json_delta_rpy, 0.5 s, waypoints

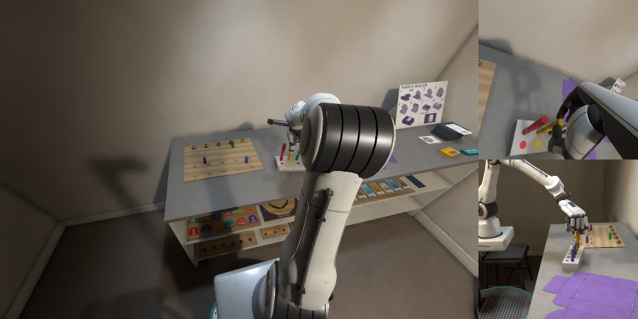R 634 -305 943, -3 -9 -100, 77 -64 3, 4, tips 24 47 154, 26 82 156, 9 62 105, -14 57 94, -30 56 85. Base. Camera 21 136 1519, 70 -17 -69, -24 -97 0

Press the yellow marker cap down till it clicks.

{"arm": {"position": {"x": -0.2, "y": 0.0, "z": 6.1}, "grip": 0.00, "thumb": {"thumb_x": 1.1, "thumb_y": 6.6, "thumb_z": -2.6}, "index": {"index_x": 1.1, "index_y": -6.3, "index_z": -2.4}, "middle": {"middle_x": 0.1, "middle_y": -0.7, "middle_z": -8.9}, "ring": {"ring_x": 0.1, "ring_y": 1.1, "ring_z": -8.1}, "little": {"little_x": 1.4, "little_y": 2.0, "little_z": -6.9}}, "base": {"forward": 0.0, "left": -0.1, "turn_left": 0.0}}
